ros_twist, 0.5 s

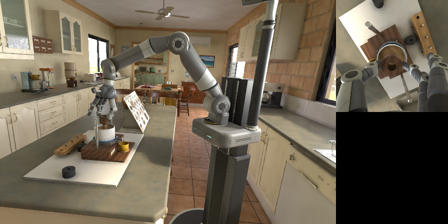R 619 -280 1124, 15 8 -99, 48 -88 0, 50, tips 0 -38 175, 30 98 175, 0 35 178, -30 95 176. Base. Camera 793 796 1426, -46 -85 -24, -89 46 5

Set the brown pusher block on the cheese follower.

twist: {linear: {x: 0.001, y: 0.000, z: -0.024}, angular: {x: 0.00, y: 0.00, z: 0.00}}
gripper: {position: 0.035}
thumb: {thumb_x: 0.000, thumb_y: 0.000, thumb_z: 0.000}
index: {index_x: 0.000, index_y: 0.000, index_z: 0.000}
middle: {middle_x: 0.000, middle_y: 0.000, middle_z: 0.000}
ring: {ring_x: 0.000, ring_y: 0.000, ring_z: 0.000}
cmd_vel: {linear: {x: 0.000, y: 0.000}, angular: {z: 0.000}}
